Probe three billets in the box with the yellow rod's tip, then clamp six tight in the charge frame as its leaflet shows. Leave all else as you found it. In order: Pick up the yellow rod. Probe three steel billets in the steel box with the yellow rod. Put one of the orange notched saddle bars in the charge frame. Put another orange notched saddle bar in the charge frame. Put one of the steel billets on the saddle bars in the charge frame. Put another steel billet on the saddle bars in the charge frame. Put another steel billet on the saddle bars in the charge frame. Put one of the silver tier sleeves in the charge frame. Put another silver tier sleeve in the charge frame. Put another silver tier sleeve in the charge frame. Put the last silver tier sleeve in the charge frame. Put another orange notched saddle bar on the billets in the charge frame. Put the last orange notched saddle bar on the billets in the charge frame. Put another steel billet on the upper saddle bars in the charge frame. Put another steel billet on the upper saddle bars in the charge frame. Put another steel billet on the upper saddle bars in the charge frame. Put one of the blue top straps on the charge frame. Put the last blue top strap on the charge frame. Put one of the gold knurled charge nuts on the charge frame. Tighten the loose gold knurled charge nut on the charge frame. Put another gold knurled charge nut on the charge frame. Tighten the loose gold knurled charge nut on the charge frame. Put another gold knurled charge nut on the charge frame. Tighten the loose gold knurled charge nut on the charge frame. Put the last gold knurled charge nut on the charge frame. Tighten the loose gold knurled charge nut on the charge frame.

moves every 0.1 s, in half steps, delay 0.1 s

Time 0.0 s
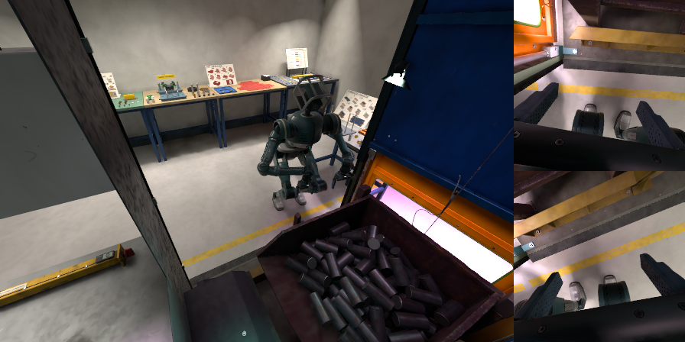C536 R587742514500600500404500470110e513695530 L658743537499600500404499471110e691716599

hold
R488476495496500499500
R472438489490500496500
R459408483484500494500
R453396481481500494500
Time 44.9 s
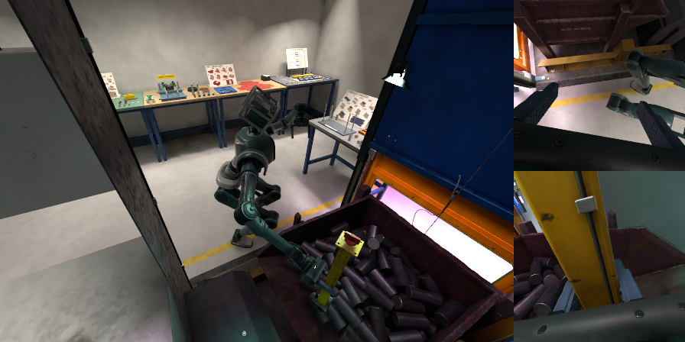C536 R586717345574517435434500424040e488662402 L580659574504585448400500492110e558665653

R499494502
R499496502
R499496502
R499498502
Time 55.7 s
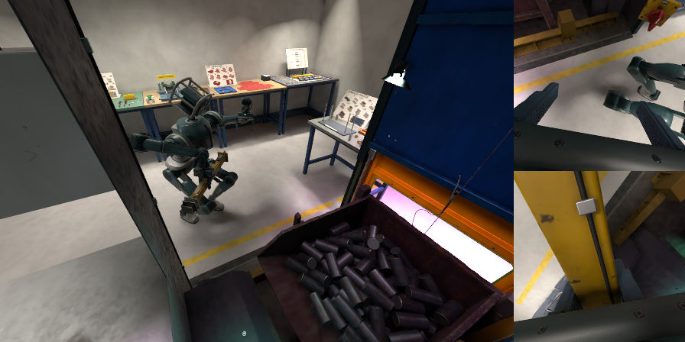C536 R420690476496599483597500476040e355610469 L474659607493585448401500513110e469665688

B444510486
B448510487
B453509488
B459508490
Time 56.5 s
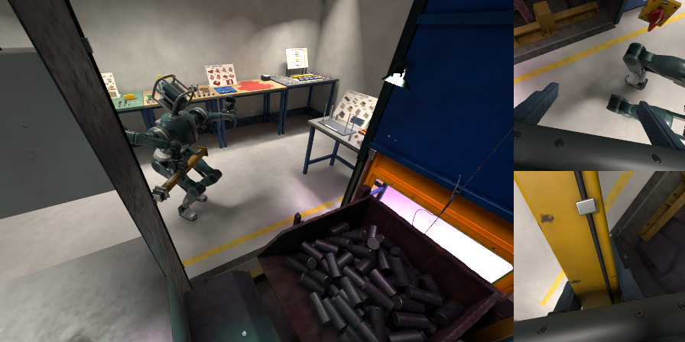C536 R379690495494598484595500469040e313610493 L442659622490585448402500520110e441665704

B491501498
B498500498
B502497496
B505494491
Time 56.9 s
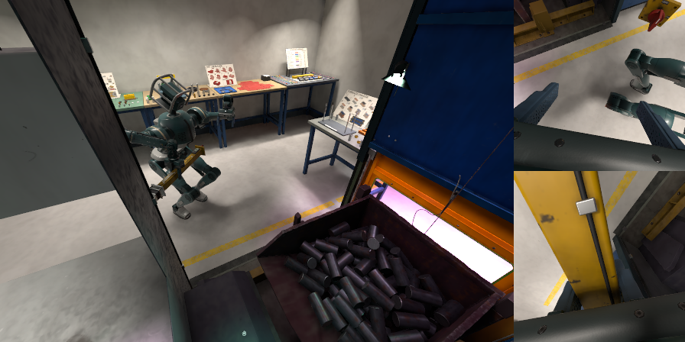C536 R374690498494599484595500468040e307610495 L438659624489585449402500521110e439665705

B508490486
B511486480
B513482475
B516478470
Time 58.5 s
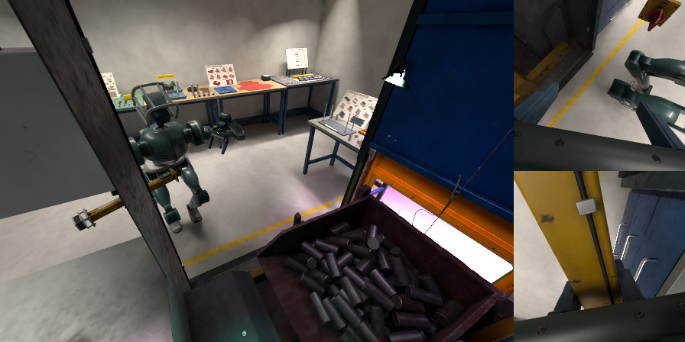C536 R317690435488599488570500429040e255610463 L432659519467585459422500563110e469665586

B529460445
B528461447
B527463448
B526465451
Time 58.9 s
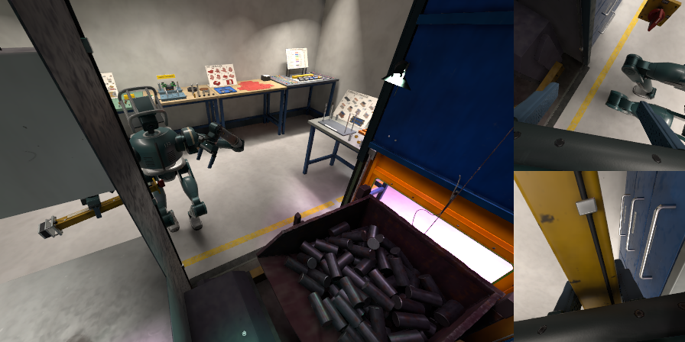C536 R292690421486599491557500418040e235610458 L418659485461585465433500575110e466665546

B525467454
B523469458
B521472461
B518475465
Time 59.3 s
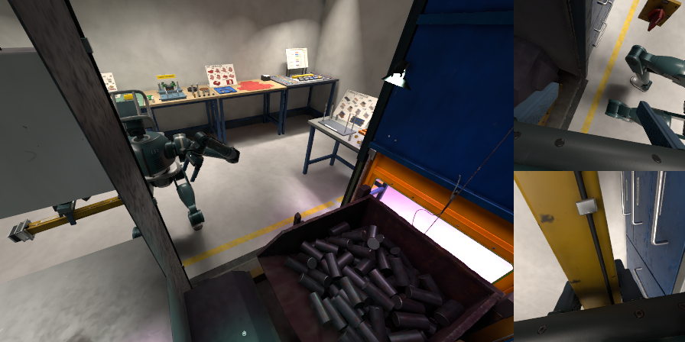C536 R272690413485599492547500412040e222610457 L405659461457585470443500582110e461665521

B516479470
B514482475
B511486480
B508490485
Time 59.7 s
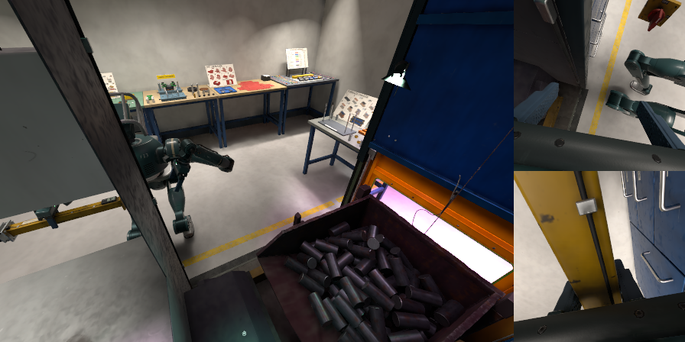C536 R255690409484599494539500408040e210610457 L392659445454585474450500587110e454665498

B505493490
hold
hold
hold
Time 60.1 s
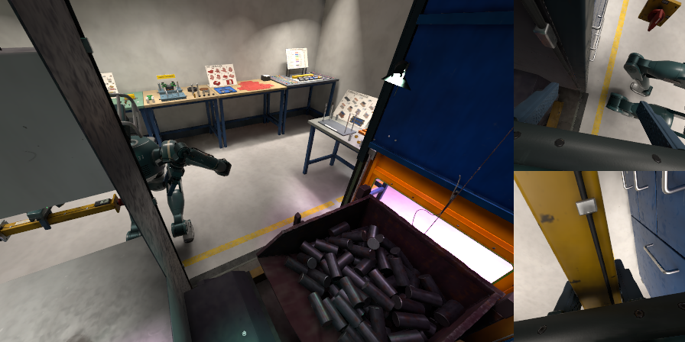C536 R250690408484599494536500407040e206610457 L388659439454585475453500588110e451665491

hold
hold
R500486494491496495500
R498486487482492487500
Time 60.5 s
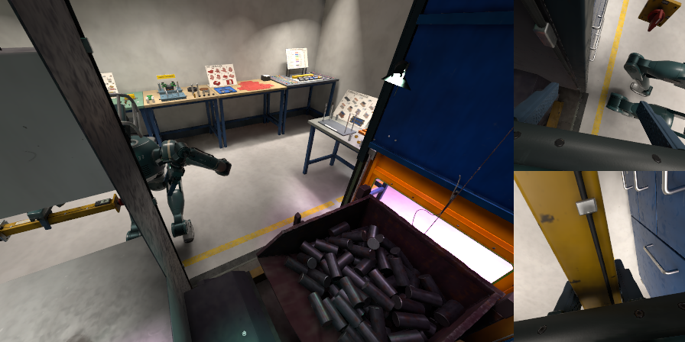C536 R250690408484599494536500407040e205611458 L388659439454585475453500588110e451665491

R496488480476488482500
R497488479472488481500e460554550
R497486476469488481500e470540556
R497484479469490481500e483520559
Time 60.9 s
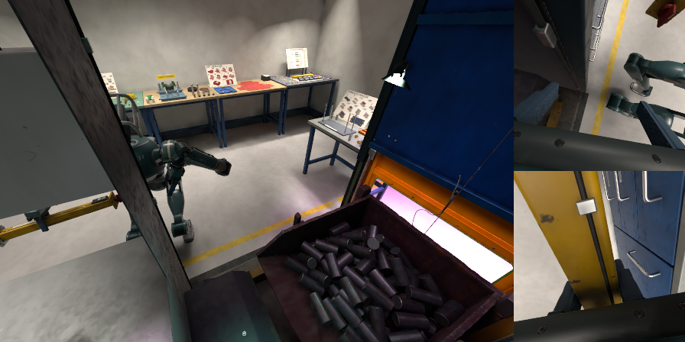C536 R249691404498598478543481412040e197621465 L388659439454585475453500588110e451665491

R494482479470490482500e493504560
R494482479470490482500e500496555
R498480475469488481500e502490552
R505480470471490485500
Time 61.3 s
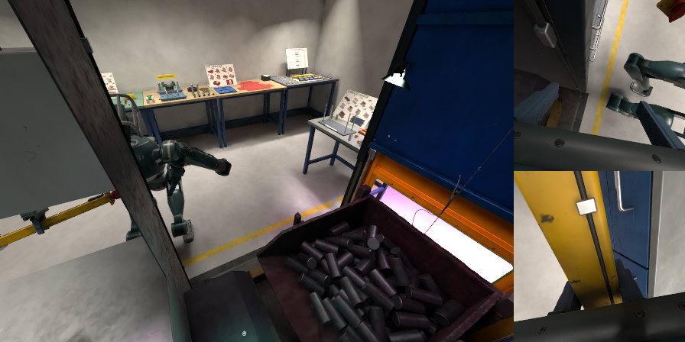C536 R249692398519589458546454424040e194624479 L388659439453585475453500588110e451665491

R520480459485498495500
R539480452500502506500
R550480451509502508500e484620391
R543482460509500505500e493674396
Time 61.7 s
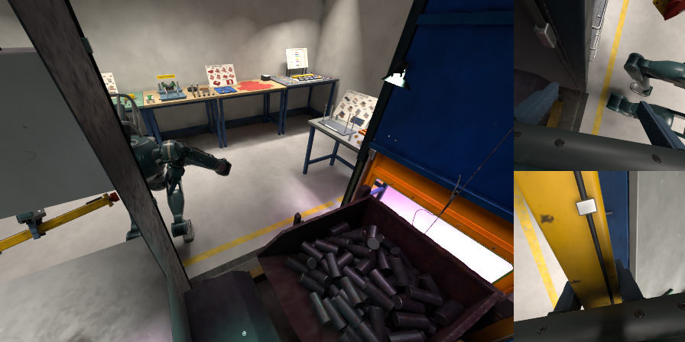C536 R254691388519586452546449428040e191638465 L388659439454585475453500588110e451665491

R528480468507500501500e516684411
R524480473507500501500e540652418
R525476474506500502500e551604423
R528476477506500505500e546564432
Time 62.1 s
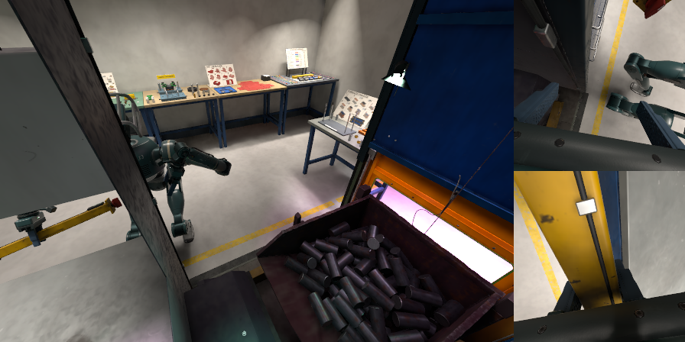C536 R260691381515589458547456424040e198671447 L388659439454585475453500588110e451665491

R536476465508500507500
R553478445515502510500e581524398
R567478431518504513500e593492390
R574474430519504514500e593460398
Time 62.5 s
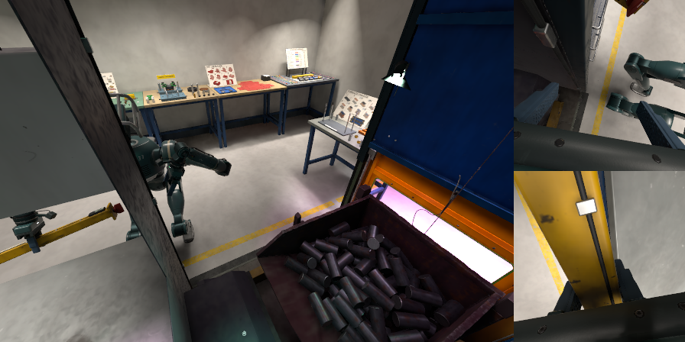C536 R269691372507594466548467419040e215676427 L388659439454585475453500588110e451665491

R573472428518504516500e592440413
R571472427517504514500e594430425
R569472430517504514500e600418436
R566472433517504514500e607410447
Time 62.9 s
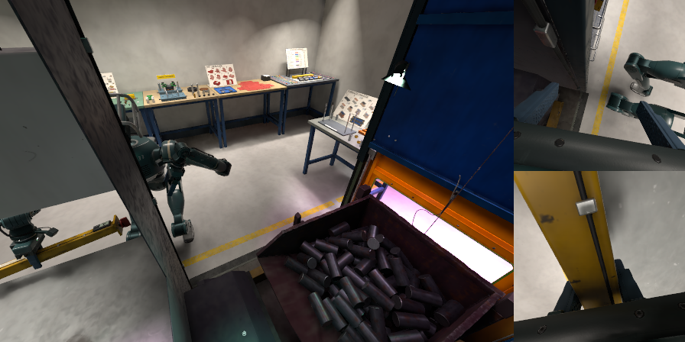C536 R284690356495598481548485413040e236663410 L388659439454585475453500588110e451665491

R561470439515504513500e608426461
R548472451509504511500e604442474
R532472469503502508500e574468488 Le502496504
R515476486e536478495
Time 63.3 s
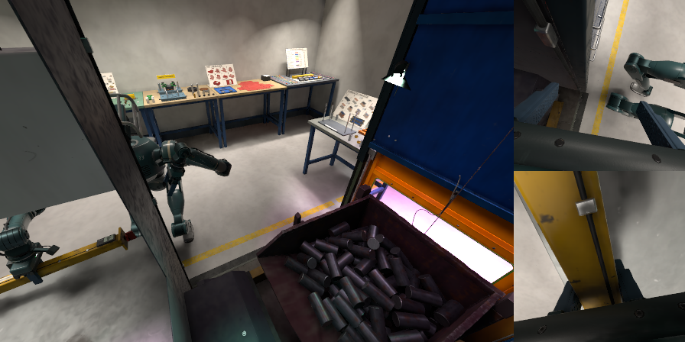C536 R295688344486599492546500411040e257653404 L388659439454585475453500588110e451665492

hold
R500478503498500499500
R500478503
R493492496
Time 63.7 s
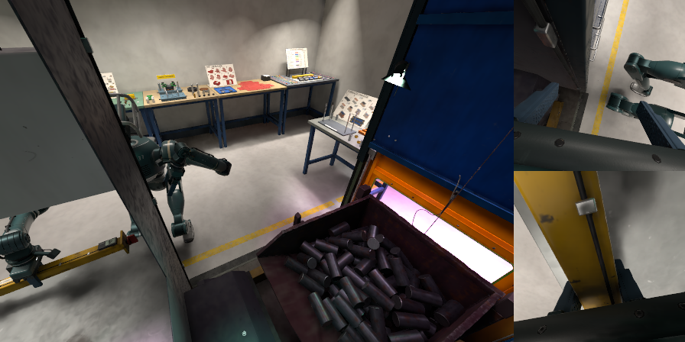C536 R296688343485598492546500411040e258652404 L388659439454585475453500588110e451665492

R474512488
R463532484
R471540488499502502500
R488534495
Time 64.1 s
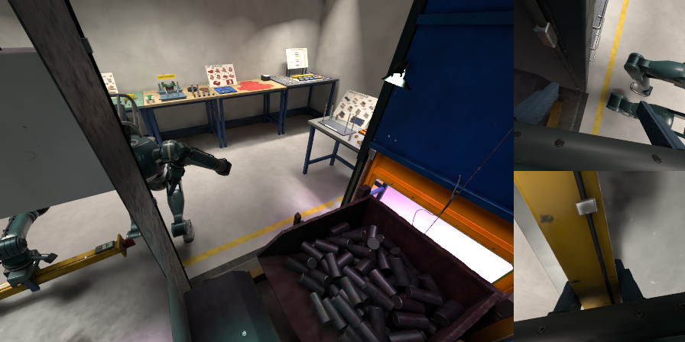C536 R290695340485599492546500411040e255656405 L388659439454585475453500588110e451665492

R500520500
R502508501
R502500501
R502500504501500498500
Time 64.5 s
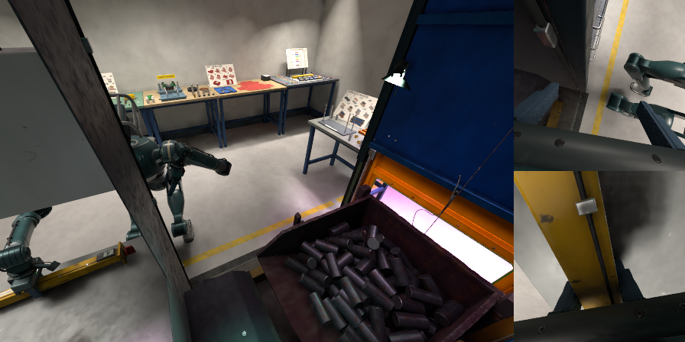C536 R290703339483598491545500411040e255660405 L388659439454585475453500588110e451665492

R502504504
R502506504
hold
hold
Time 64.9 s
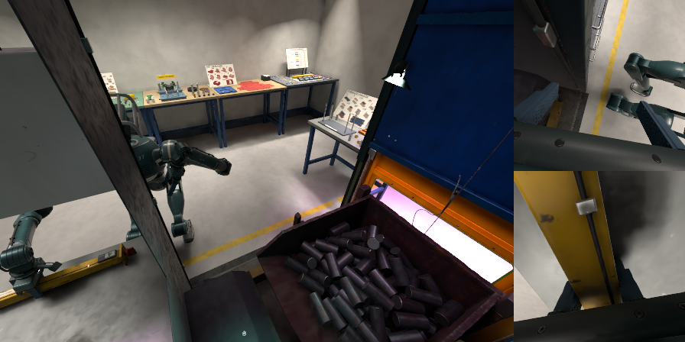C536 R290704339483598491545499411040e255660405 L388659439453585475453500588110e451665492

R502486501500500500500
hold
hold
hold
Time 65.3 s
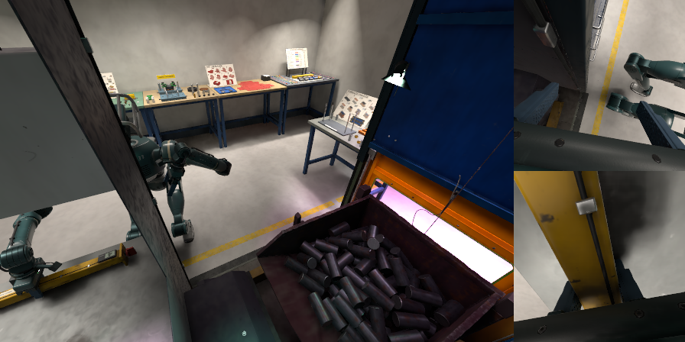C536 R290704339483598491546499411040e255660405 L388659439454585475453500588110e451665492

R502484501
hold
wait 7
R500498503500500500522
hold
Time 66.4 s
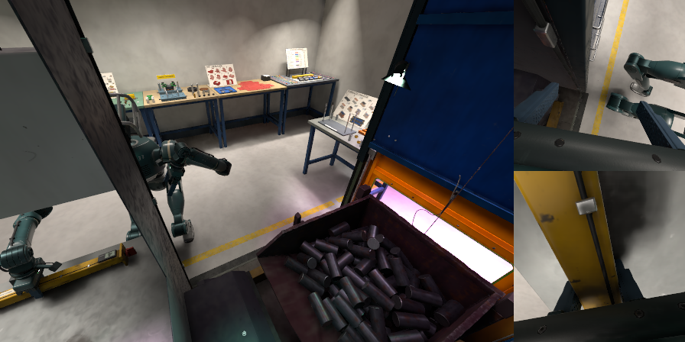C536 R290703339483598490546499411045e254660405 L388659439453585475453500588110e451665492

hold
hold
R499504502
hold
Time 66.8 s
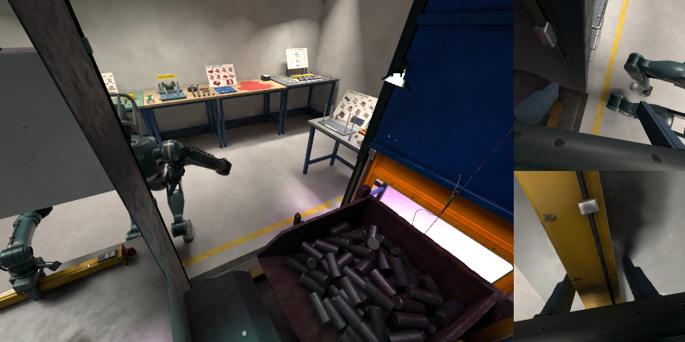C536 R290703340483598491546499411062e255660405 L388659439454585475453500588110e451665492

R503490503501500498500
R509464508503502497500
R511436518501510496540
R507420538498526493540
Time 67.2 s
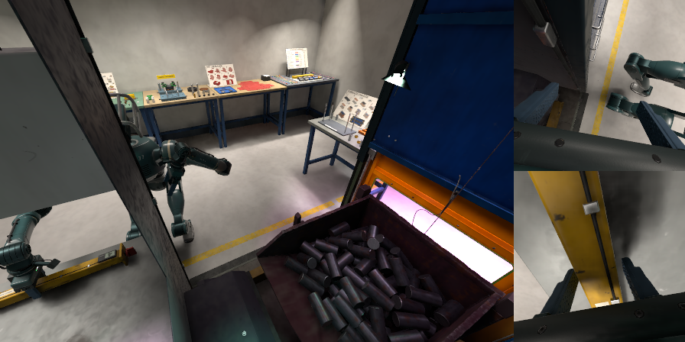C536 R291696341485599492543499410067e255657405 L388659439453585475453500588110e451665492

R497424558495542488540e444470510 Le500498500
R490448573493556486534e420468518 Le500498500
R485470582495564485500e413470527
R483480583496566483500e416466533
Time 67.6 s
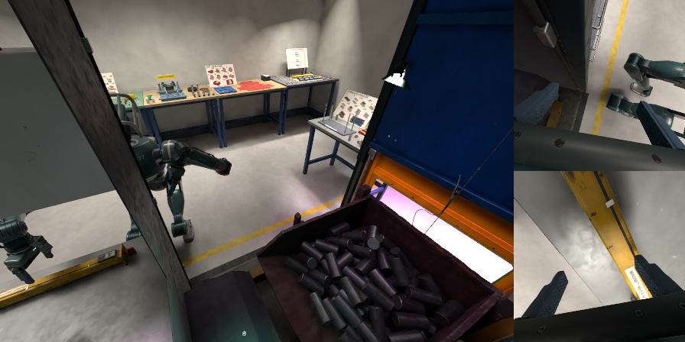C536 R290684356491599491506492401103e240651408 L388659439453585475453500588110e451665492

R483482583494566482500e422480535
R483482583493566483500e428490538
R483482583496564483500
R482482585496566483500
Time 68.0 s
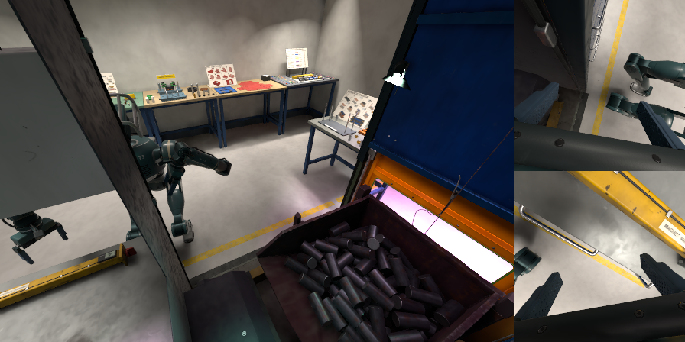C536 R286681371498599489465489407110e227648414 L388659439453585475453500588110e451665492

R482482582496566483500
R482482582493566483500
R482480582493566483500
R482480582494566482500
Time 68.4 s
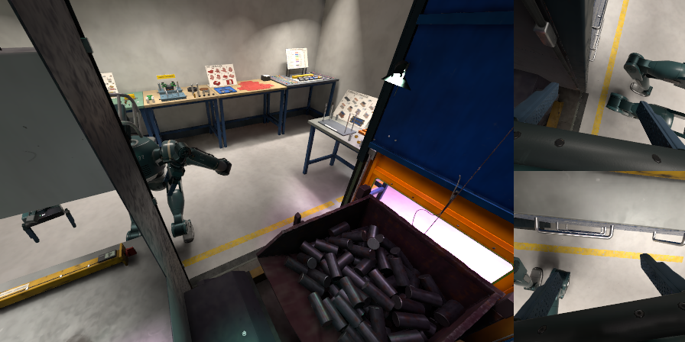C536 R282676391504598482421492439110e212648425 L388659439453585475453500588110e451665492

R483482575496562483500
R486486565496552486500
R489490546498538490500
R495496524501520496500
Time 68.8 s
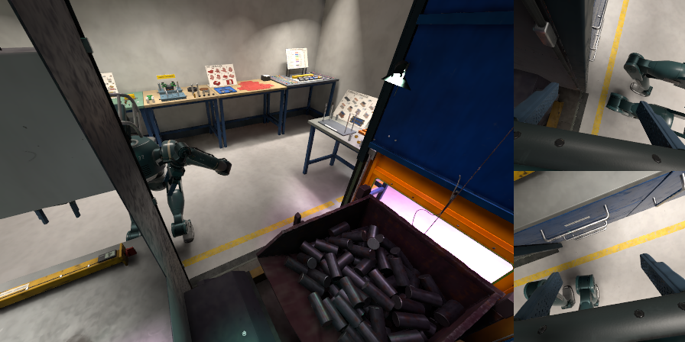C536 R278673404506597476404499473110e206647432 L388659440453585475453500588110e451665492

hold
hold
hold
hold
hold
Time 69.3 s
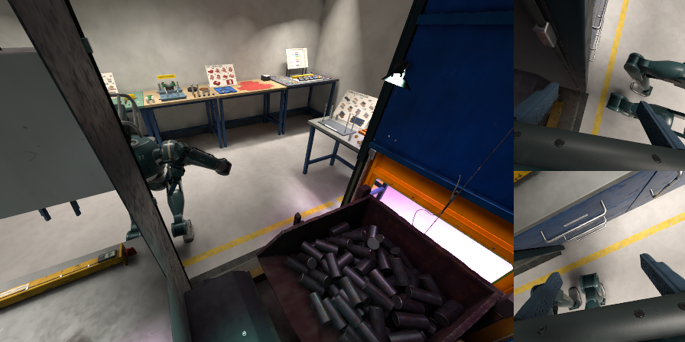C536 R278673405506597477403500476110e206647432 L388659439454585475453500588110e451665492

R498500499
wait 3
B500501501
B498503506
B495507514
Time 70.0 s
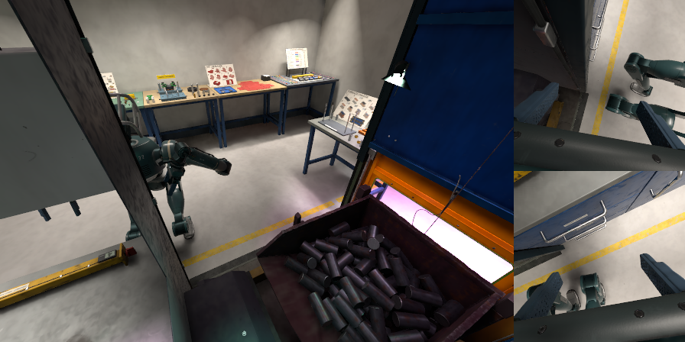C536 R278673405506597477403500476110e206647432 L388659440454585475453500588110e451665492

B491511523
B488516531
B486520539
B483523546
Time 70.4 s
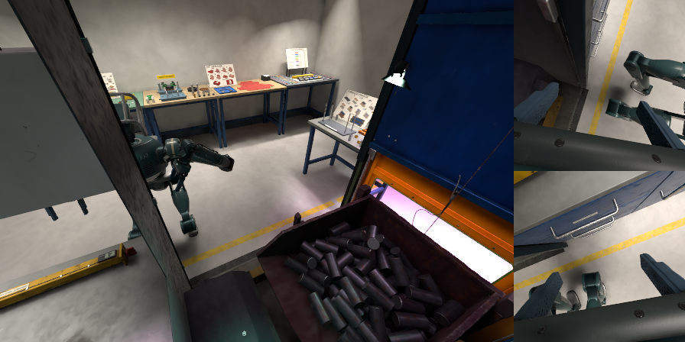C536 R290673407508597477405500468110e218647429 L397659450456585472447500585110e457665510

B480526553
B478528559
B476531564
B474533567
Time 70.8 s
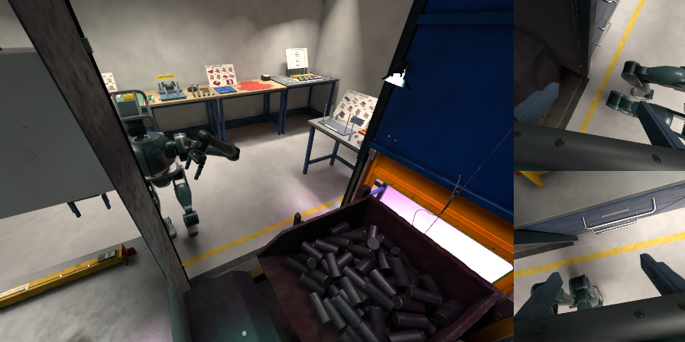C536 R315673416511597479411500453110e242647425 L414659475461585465433500575110e464665546

B473535571
B472536574
B471536575
B470537577
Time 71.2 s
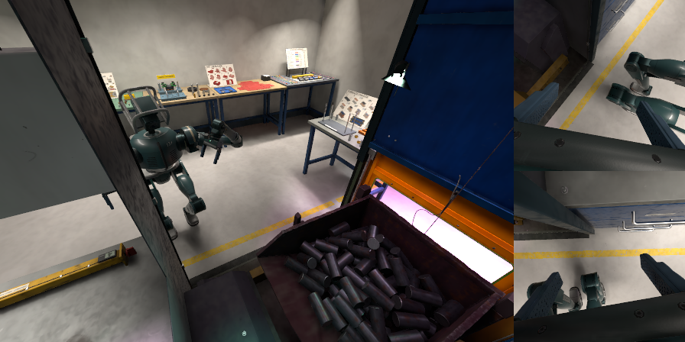C536 R346673433515597482423500436110e273647426 L430659512469585457419500559110e463665593

B471536576
B472535575
B472535573
B473534569
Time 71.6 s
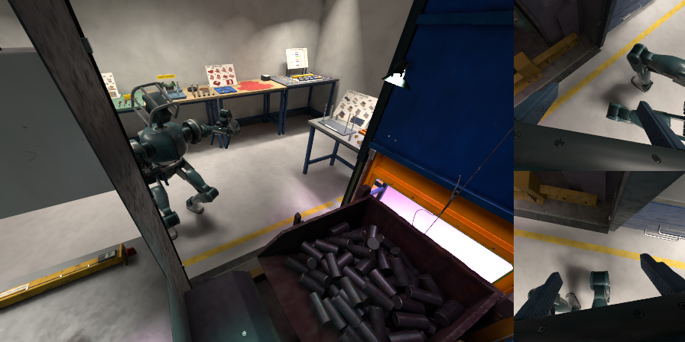C536 R373673457519597486440500420110e304647434 L437659553479585451408500539110e452665639

B475532565
B478529560
B480526554
B482523548
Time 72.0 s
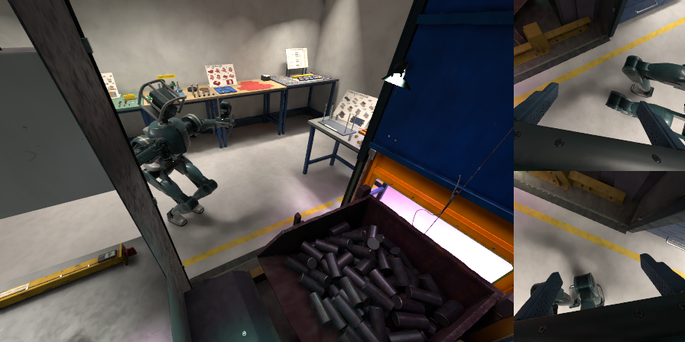C536 R390673480521597489454500411110e322647443 L437659585488585449403500523110e439665667

B485520541
B488517534
B491513526
B494509517
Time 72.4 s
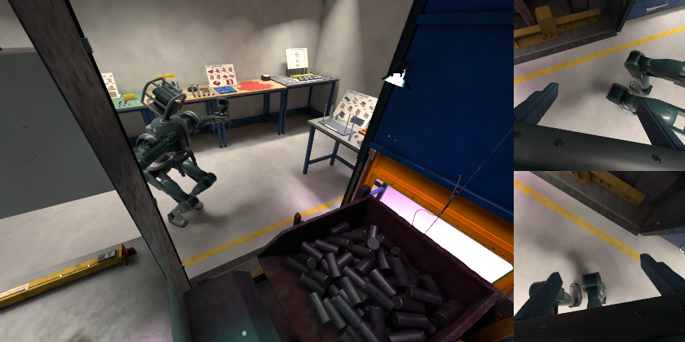C536 R401673499522597492467500406110e339647455 L432659610495585447400500510110e423665693

B497505509
B500502503
B505501502
B510502504
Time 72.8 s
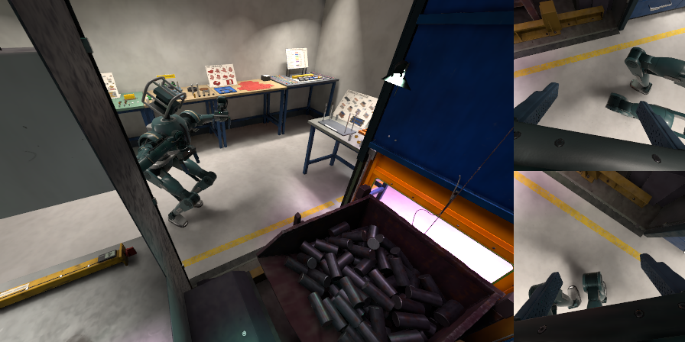C536 R402673503523597492469500405110e342647456 L432659614496585447400500507110e421665696

B515504506
B519505508
B523506511
B528508513
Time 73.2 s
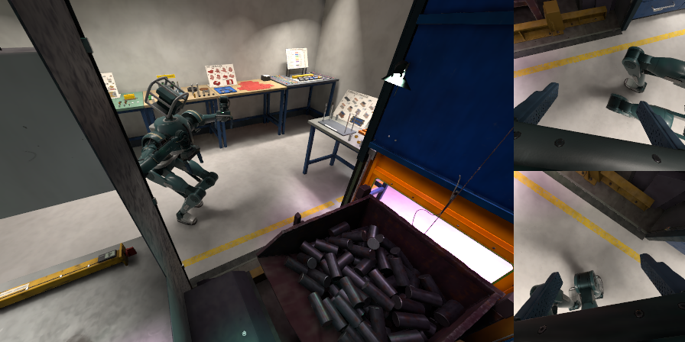C536 R409673503523597493470500404110e349647456 L437659615497585447400500506110e425665696

B533510515
B537511517
B541511518
B545512520
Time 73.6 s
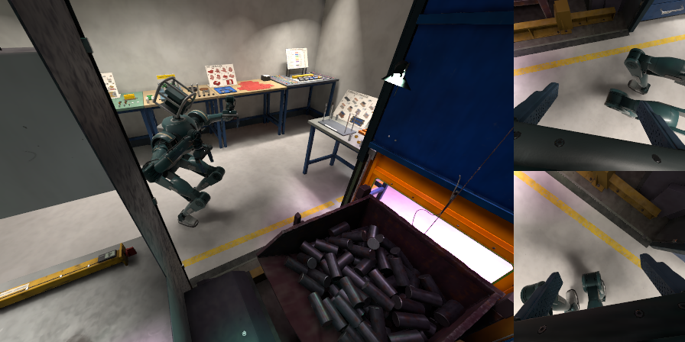C536 R430673507523597494475500403110e375647456 L452659620500585447400500501110e438665701

B548513522
B552515524
B555516525
B559517526
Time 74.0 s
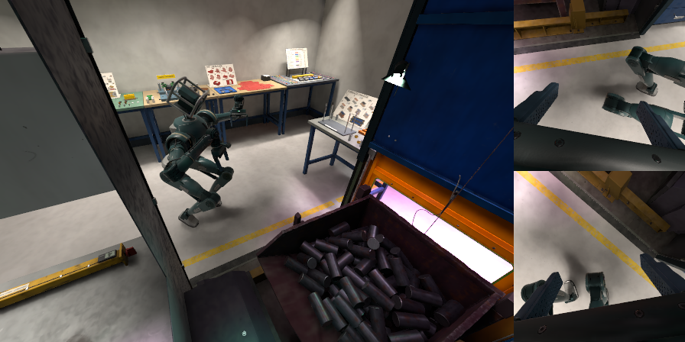C536 R457673512524597496482500402110e407647458 L472659627503585447400500494110e453665707

B561518527
B563518529
B566519530
B569520531
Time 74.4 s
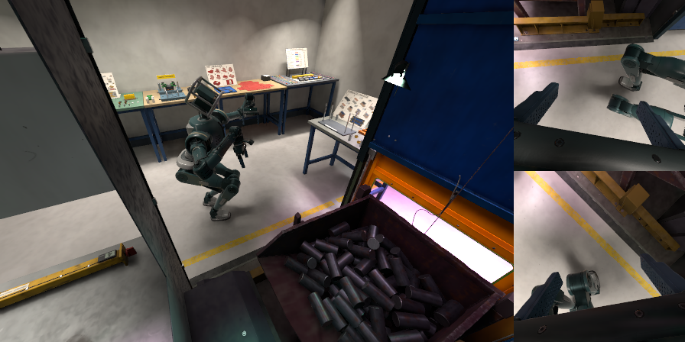C536 R491673522524597498490500400110e446647464 L496659637508585448401500486110e470665716

B569520531
B571521532
B572521533
B573521533
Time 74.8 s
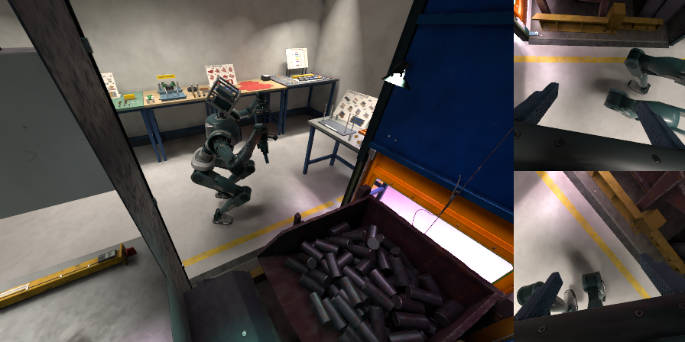C536 R523673534524597499498500400110e478647472 L518659650512585449403500478110e485665724

B574522533
B573522533
B573522533
B573521533
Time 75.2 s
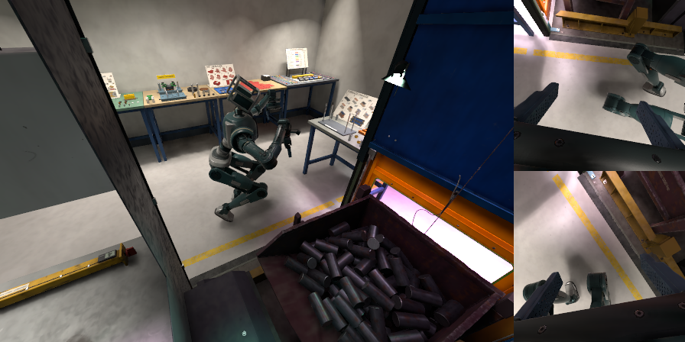C536 R565673556524597502509500400110e533647490 L548659670518585450406500467110e508665742

B572521532
B571520532
B570520532
B568520531
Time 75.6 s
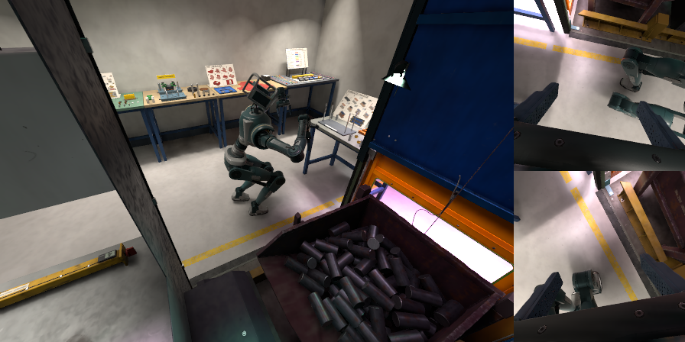C536 R600673577524597504519500402110e573647509 L571659689522585452409500458110e524665757

B566520530
B564519529
B562517528
B559516526
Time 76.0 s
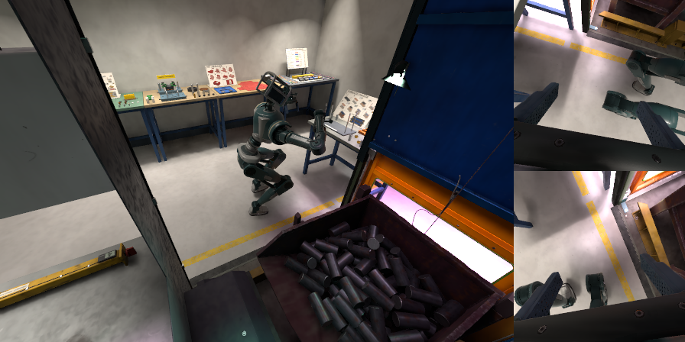C536 R629673600523597506527500404110e608647530 L591659709526585454413500450110e538665772

B556516525
B552515524
B549514522
B546513521
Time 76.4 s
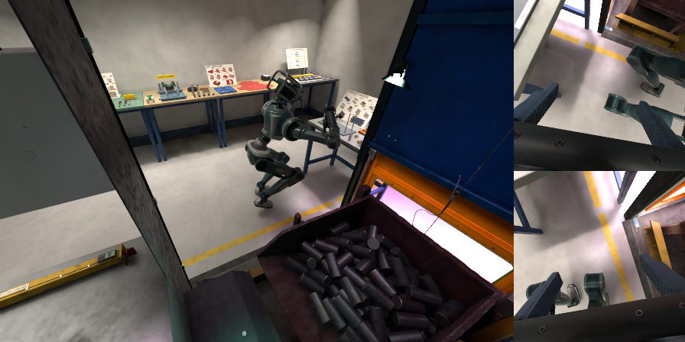C536 R652673621523597508534500406110e635647548 L606659727530585456417500444110e548665785

B542512519
B537510517
B533509514
B529508513
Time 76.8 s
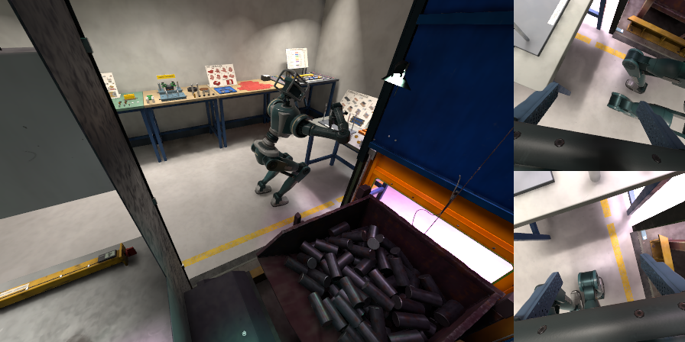C536 R668673637522597509540500408110e654647563 L616659741532585458420500440110e555665796

B524507511
B519505509
B515504507
B511503505
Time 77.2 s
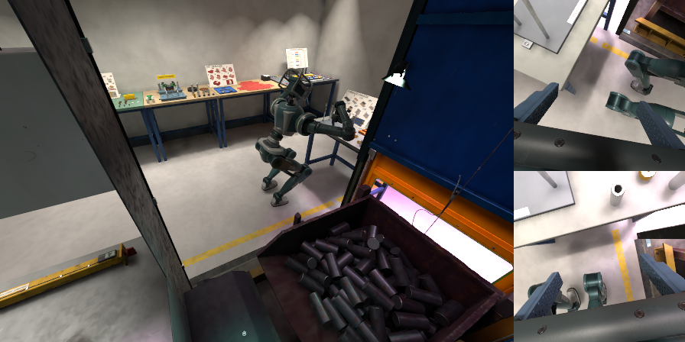C536 R676673647522597510542500409110e664647572 L621659749533585459422500437110e558665801

hold
hold
hold
hold
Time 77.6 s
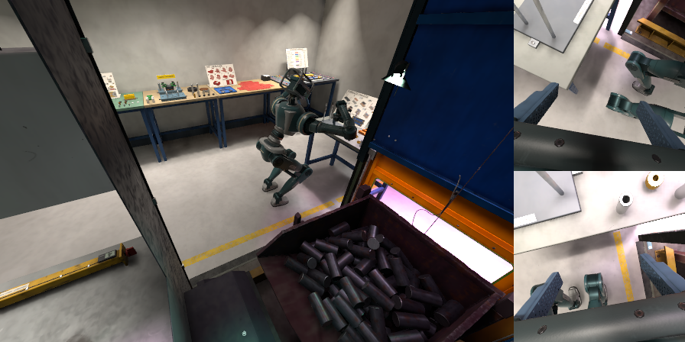C536 R678673649522597510543500410110e665647573 L622659750533585459423500437110e559665802

hold
R500498500 L500498500
R500490500e500490500 L500490500e500490500
R500478500e500476500 L500478500e500476500
R500466500e500464500 L500466500e500464500
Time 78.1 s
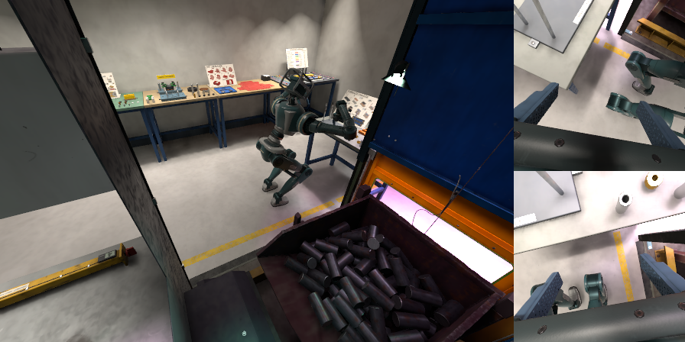C536 R678672649522597510543500410110e665647573 L622658750533585459423500437110e559664802

R500456500e502460501 L500456500e503460500
R500448500e503454503 L500448500e507454501
R500450500e502454501 L500450500e506454500
R500452500e502454501 L500452500e503454500
